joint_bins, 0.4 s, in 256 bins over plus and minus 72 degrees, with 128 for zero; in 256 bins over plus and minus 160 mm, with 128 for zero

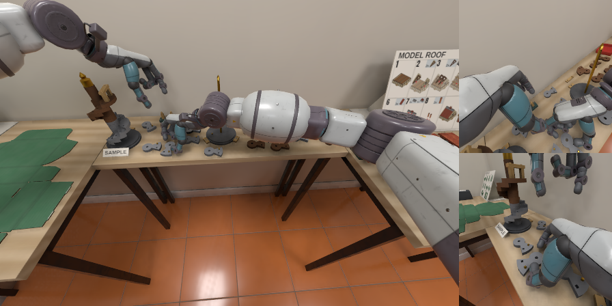R joints 110 28 -85 103 -112 39 -128, 705 197 8, -23 49 -84, 81 58 11, 26, tips 24 26 133, 25 90 135, 8 54 92. L joints 145 59 -105 103 99 -49 28, 792 217 165, -10 -27 -96, -94 35 0, 51, tips 22 -9 153, 21 -107 154, 8 -54 92. Torso joints 284. Base. Camera 256 -5 432, 68 -4 -73, -6 -100 0

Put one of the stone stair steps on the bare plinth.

127 128 127 127 127 127 128 57 128 128 128 128 128 128 128 128 128 128 128 128 128 128 128 128 110 128 128 128 128 128 128 128 128 128 128 128 128 128
